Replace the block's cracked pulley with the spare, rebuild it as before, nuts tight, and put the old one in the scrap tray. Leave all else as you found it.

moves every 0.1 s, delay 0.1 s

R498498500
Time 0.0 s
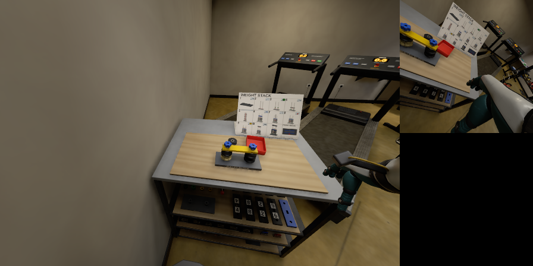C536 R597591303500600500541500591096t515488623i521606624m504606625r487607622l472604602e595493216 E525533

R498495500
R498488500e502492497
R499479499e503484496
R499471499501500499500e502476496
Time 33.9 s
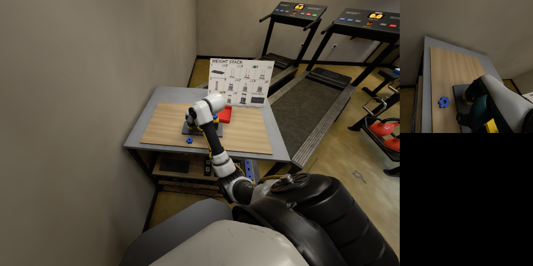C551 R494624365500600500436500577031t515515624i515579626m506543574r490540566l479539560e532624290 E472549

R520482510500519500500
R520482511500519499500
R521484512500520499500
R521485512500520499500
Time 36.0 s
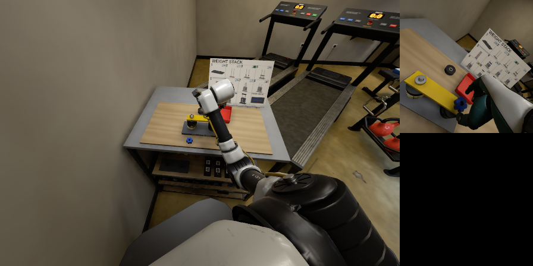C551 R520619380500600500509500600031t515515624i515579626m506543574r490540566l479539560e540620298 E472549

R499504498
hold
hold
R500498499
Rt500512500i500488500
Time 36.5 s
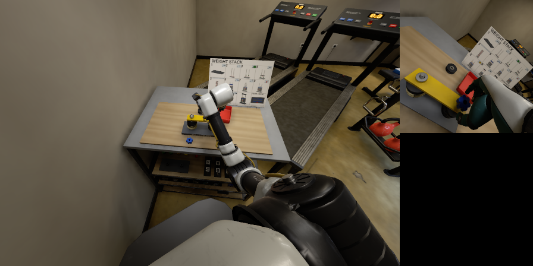C551 R520620380500600500509500600031t515515624i515579626m506543574r490540566l479539560e541620297 E472549

hold
Rt500511500i500487500
Rt500503500
Rt501504499i501493498
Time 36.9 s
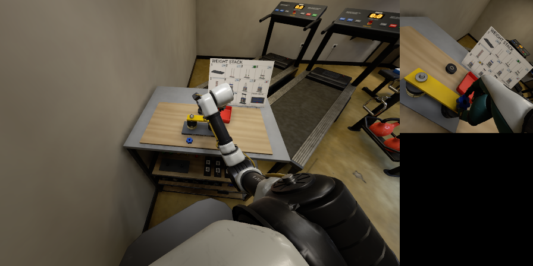C551 R520620380500600500509500600016t515525625i515567626m506543574r490540566l479539560e541620297 E472549

Rt502516495i503482494m500500498r500500498l500500498
Rt503527490i505472489m501500497r500500497
Rt503530489i505470488l501500497
Rt501526491i502474490m500500497r500500497
R497498499501500500500t501528490i503471488m500500497r500500497l501501497
R499498499501496500500m500500497
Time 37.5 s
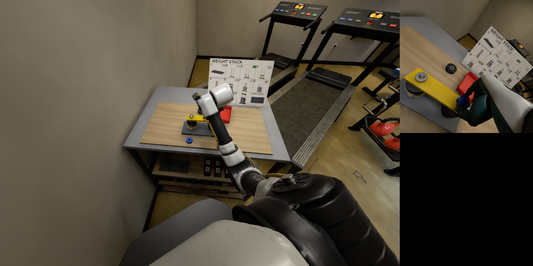C551 R520620380500600500509500600013t515526624i515566625m506543570r490540562l479539557e541621297 E472549

R500498499500487500500t503522493i504478492m500500497r500500497l500500498
R500498499500477500500t502517495i503483494m500500497l500500498
R499498499500469500500t500520494i504480493m500500497r500501497l500500498
R498498499500462500500t497523492i504476491m500500497l500501498
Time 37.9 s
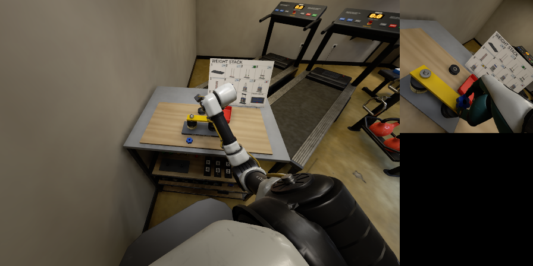C551 R520620380501600500489500599014t520526624i515567625m507543566r490540559l479540554e552619298 E472549

R497498499500457500500t494526491i505473490r500501498l500501498
R497498498500463501500t493528490i505470488m500501498r500501498
R498497498500479501500l500501499
Rm500501499r499501499l500501499
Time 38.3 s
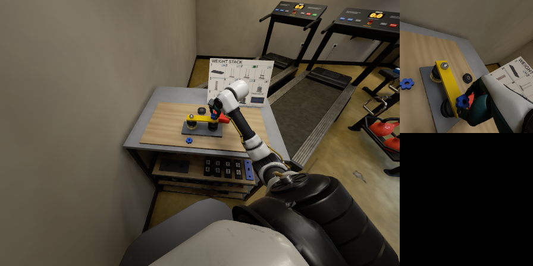C551 R520620380501600500442500582013t513527624i520566626m507544563r490541557l478541552e567611300 E472549

Rt504520494i498478492m500501499r499501499
Rt507512497i495487495
R499498499500498500500t509511498i495488496r500502499
R500498499500489500500t508512497
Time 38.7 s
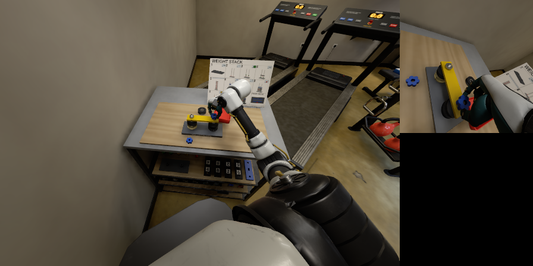C551 R520620380500600500440500580015t512526624i517566625m507545562r490542556l478542551e568611300 E472549

R500498499500480500500t505515496i501486496r500501500
R500498499500483500500t504518495i503483495
Rt501521494i503479493
Rt500523493i504477492
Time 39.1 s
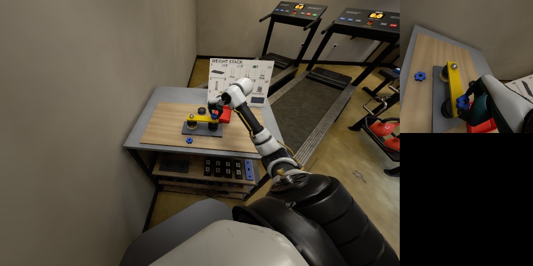C551 R520620380500600500425500567015t517526624i515566625m507545562r490543556l478542551e571608302 E472549

Rt499516496i503484495
Rt499512497i502487496
hold
hold
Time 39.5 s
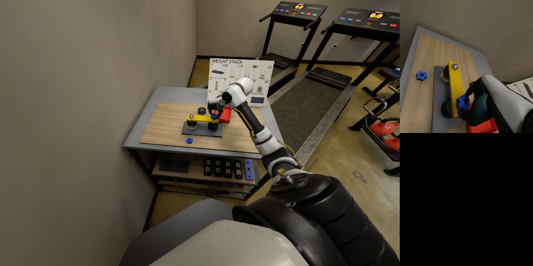C551 R520620380500600500425500567017t516525624i515568626m507545562r490543556l478542551e572608302 E472549

Rt500506499i501493499
Rt501500500i501500500
Rt500498500i500502500
Rt500496500i500504500
Rt499490500i500510500m500499503r500499502l500499501
Rt499490500i500510500m500499506r500496504l501497503
Rt499494500i500507500r500499505l500499504
Ri500502500m500500506r500499503l500499503
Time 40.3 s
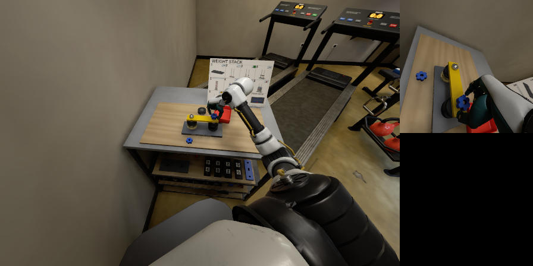C551 R520620380500600500425500567031t515515624i515578625m507544566r490541558l478540553e572607302 E472549

Rm500500506r500501505l501499505
Rm500500505
R503498496l501500504
R510499490m500500502r500500502l500500502
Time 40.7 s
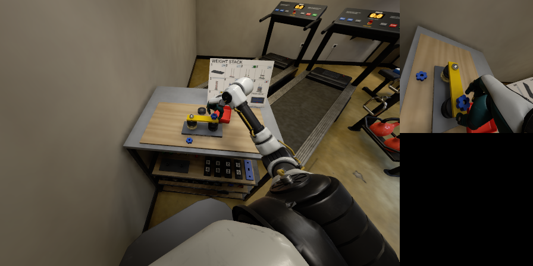C551 R520620380500600500425500567031t515515624i515579625m507544573r490541564l479539558e572607302 E472549

R511499484500501500500
R503498482500503500500r500499501
R496498483500505500500i501494500r500499501
R495498482500505500500i502489500
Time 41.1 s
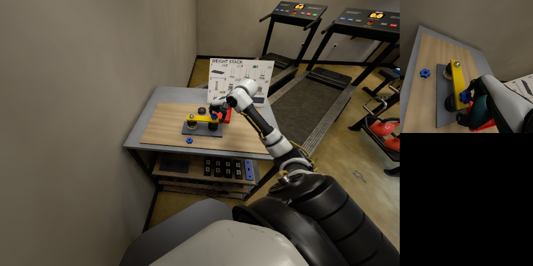C551 R522620375500600500427500569036t515515624i514588625m507544574r490541565l479539559e581605297 E472549

R499498483500506500500i502487500
R504498487500506500500i501486499
R508499492500506500500i500487499
R510499497500506499500i499490499
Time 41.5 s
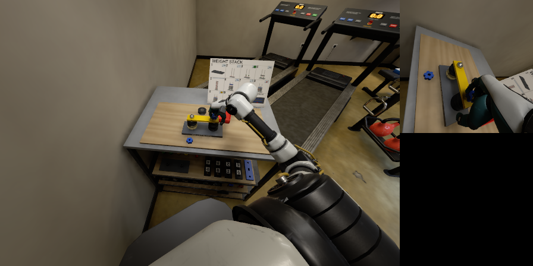C551 R523620370500600501433499574032t515515624i516579625m507544574r490540566l479539559e587602295 E472549

R511498502500506499500
R511498506500506500500i499498500
R510498509500507500500i499501500
R508499512500507500500i498505500
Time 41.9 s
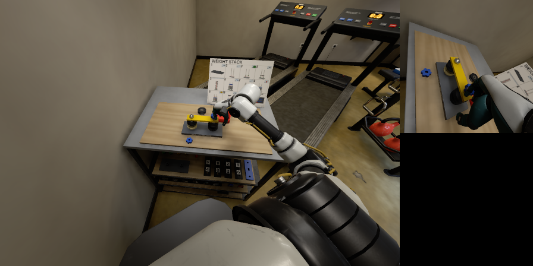C551 R527620371500600500438500579027t515515624i516570625m507544574r490540566l479539559e591598294 E472549

R504499513500507500500i498507500
R499499512500506500500i498509501
R494499510500506500500i499510501
R489500507500506499500i499510501
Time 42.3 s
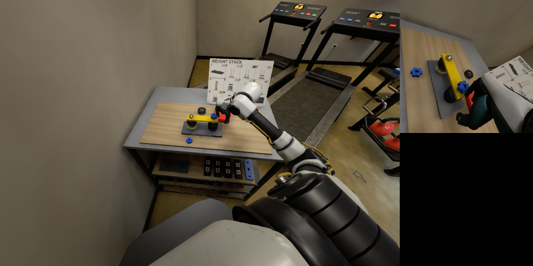C551 R528620375500600500446500584028t515515624i515572625m507544574r490540566l479539559e585603296 E472549

R485500503500506499500i500510501
R483499499500506500500
R481498495500506500500i501505500
R481498491500505500500i502500500
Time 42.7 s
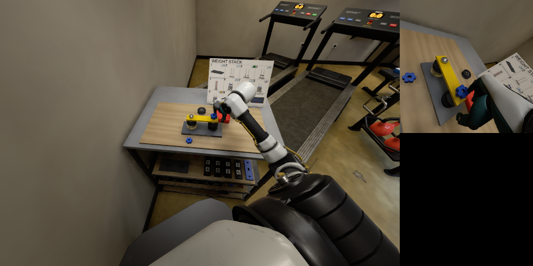C551 R524620376500600501453500588034t515515624i513584626m507544574r490540566l479539559e572612296 E472549

R482498487500505500500i503497500
R487498485500505500500i503493500
R492498485500506500500i503490500
R498499486500506500500i502489500
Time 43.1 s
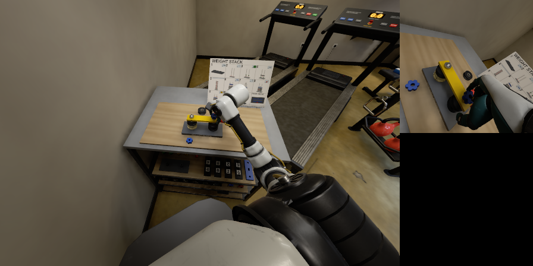C551 R519620372500600501460499592036t515515624i515587625m507544574r490540566l479539559e563618294 E472549

R503499488499506500500i501489500
R507499491499506500500i500489500
R511498496500506500500i499490499
R514498500500506500500
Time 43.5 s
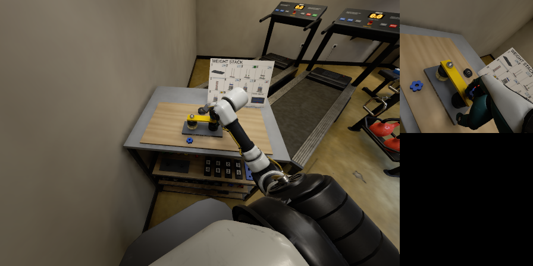C551 R520620369500600500467500595030t515515624i517576625m507544574r490540566l479539559e566618292 E472549

R514498503500506499500
R513498507500507499500i498503500
R509499509500507500500i497506501
R505500511500507500500i497508501
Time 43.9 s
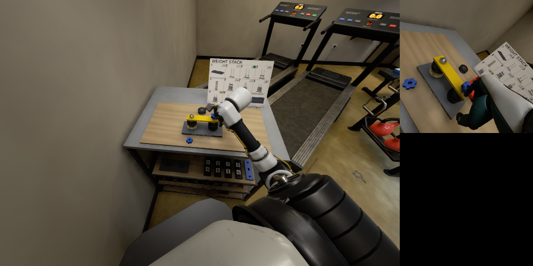C551 R525619370500600500475500597027t515515624i517569624m507544574r490540566l479539559e570616293 E472549

R500500511500506500500i497509501
R494499510500506500500i498510501
R489499508500506500500i499510501
R485499506500506499500i500509501
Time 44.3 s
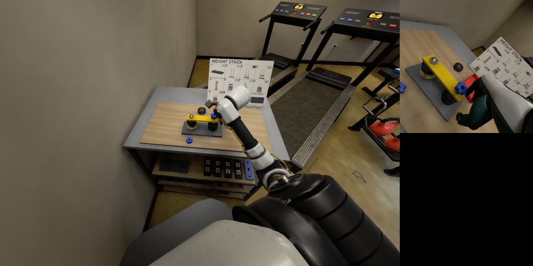C551 R525619374500600500484500599030t515515624i514576625m507544574r490540566l479539559e562618294 E472549

R481499502500506499500
R478498498500505500500i502502500
R479498494500505500500
R482498491500505500500i503494500
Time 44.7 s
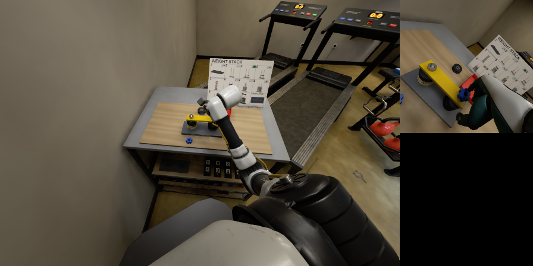C551 R520619375500600500492500600036t515515624i513588625m507544574r490540566l479539559e546622294 E472549

R487498489500505500500i503491500
R492498487500506500500i502489500
R497498487500506500500i501488500
R502498488500506500500i500487499
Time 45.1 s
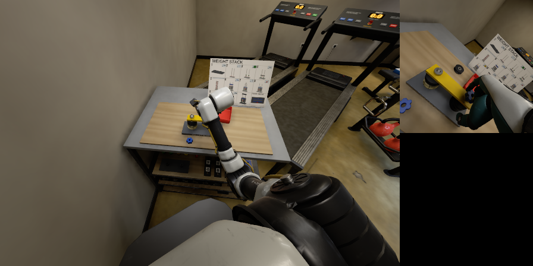C551 R516619371500600501500499600035t515515624i516585626m507544574r490540566l479539559e538624291 E472549

R508498491500506500500i499489499
R513499493500506500500i499491499
R515499496500506500500i498497500
R515499500499507499500i498501500
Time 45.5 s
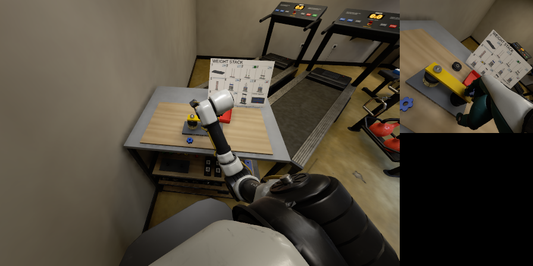C551 R519619369500600501507499600027t515515624i517570624m507544574r490540566l479539559e541625290 E472549

R512498504499507499500i497505501
R509499507500507500500i498508501
R505499509500506500500i498510501
R500499510500506500500i498511501
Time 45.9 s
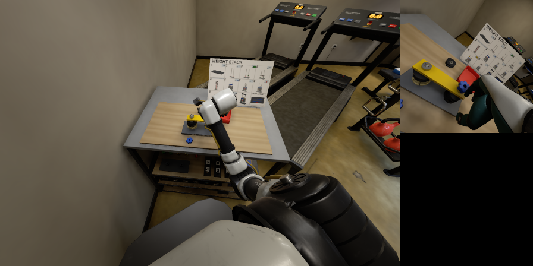C551 R523619370500600501516499599027t515515624i515570625m507544574r490540566l479539559e543623292 E472549

R494499510500506500500i499511500
R489499510500506500500i499509500
R485498508500505500500i501507500
R481498506500505500500
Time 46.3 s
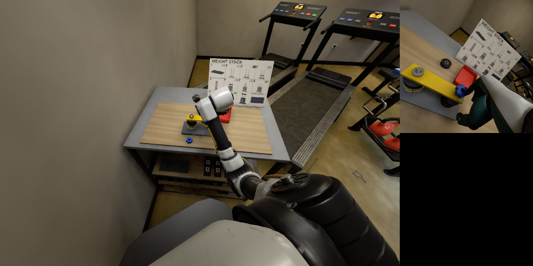C551 R522619374500600500524500597033t515515624i513581625m507544574r490540566l479539559e536622294 E472549

R479498503500505500500i502500500
R479498499500505500500i503496500
R482498495500505500500i503492500
R487498491500506500500i502490500
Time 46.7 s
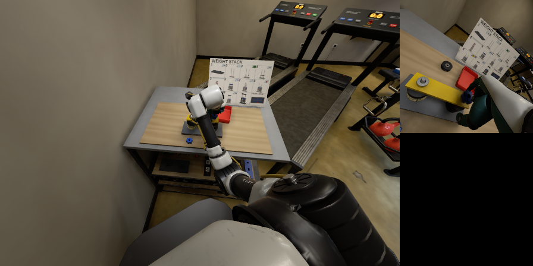C551 R515619375500600500532500595036t515515624i514588625m507544574r490540566l479539559e525622293 E472549

R492498489500506500500i501488500
R497498488500506500500i500487500
R502498488500506500500i500488500
R508498488500506500500i499489500
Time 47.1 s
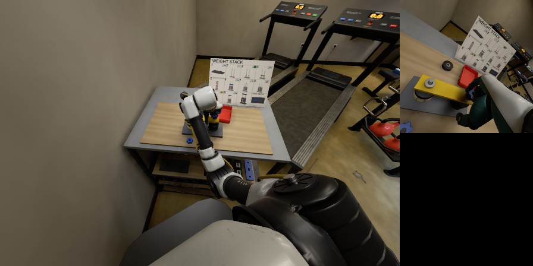C551 R513619372500600501539499592032t515515624i517580625m507544574r490540566l479539559e521622290 E472549

R512498490500506500500
R515499493500507500500i498499500
R515499497499507500500i497503500
R513499501499507500500i497507500
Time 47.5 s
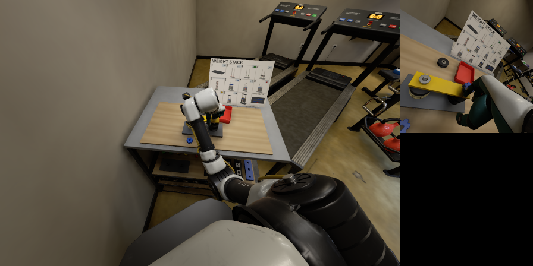C551 R517619370500600501546499589026t515515624i517568625m507544574r490540566l479539559e524623291 E472549

R509499505500506500500i497509501
R505499508500506500500i498511501
R500498511500506500500i499511501
R495498512500506499500i499511500
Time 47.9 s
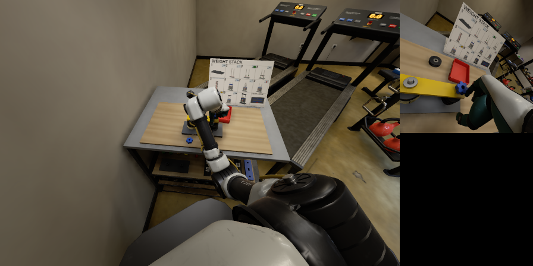C551 R521619372500600500554500584029t515515624i514574625m507544575r490540566l479539559e526622294 E472549

R490498512500506500500i500508500
R485498512500505500500i501505500
R490498512500504500500i502501500
R503498514i503497500
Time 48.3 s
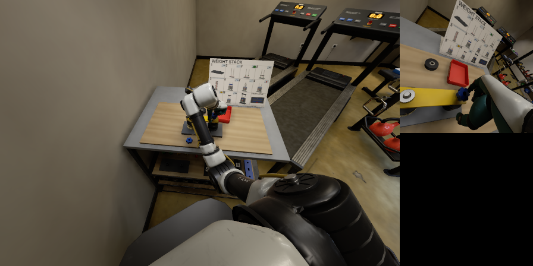C551 R517619376501600500560500580035t515515624i513586625m507544575r490540566l479539559e520619296 E472549

R510498512i503495500
R509498506i501495500
Ri500496500
hold
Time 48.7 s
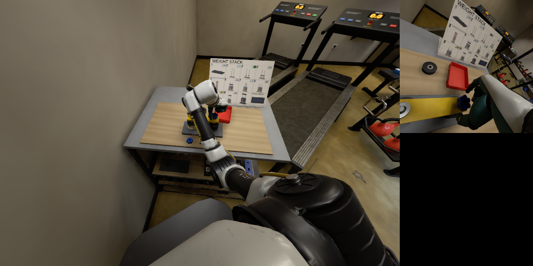C551 R521619380500600500561500579032t515515624i516580625m507544575r490540566l479539559e524618299 E472549

hold
hold
hold
R499499499500508500500t500511500i500488500
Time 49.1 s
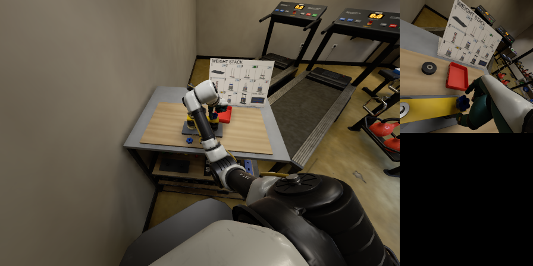C551 R521619380501600500561500579031t515515624i515579625m507544575r490540566l479539559e524618299 E472549

R499499498500514500500
R498499498501512500500t500511500i500488500
Rt500509500i500495500
R500498499500501500500t500501499i500497499m500500499
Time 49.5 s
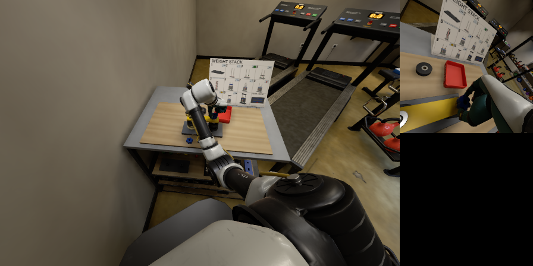C551 R520619380500600501571499570017t515524625i515568626m507544575r490540566l479539559e521617299 E472549

R500498499500497500500t501506498i501491497m500500497r500500498l500501498
R500499499500480500500t502511497i502486496r500500497l501500497
R500499499500462500500m500500497l501501497
R500498498500451500500t501513497i502486497m500500497r500500497l501501497
